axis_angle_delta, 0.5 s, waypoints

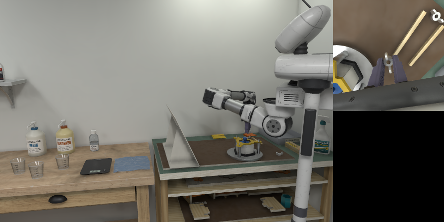R 467 -430 934, 0 0 -100, -15 -99 0, 18. Base. Camera 89 1214 1416, 50 -84 -21, -86 -51 -3

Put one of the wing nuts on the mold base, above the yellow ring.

position: 3.3 11.7 2.9; rotation: 0.02 0.00 1.00 32.3; gripper: 1.3
base: 0.0 0.0 0.0
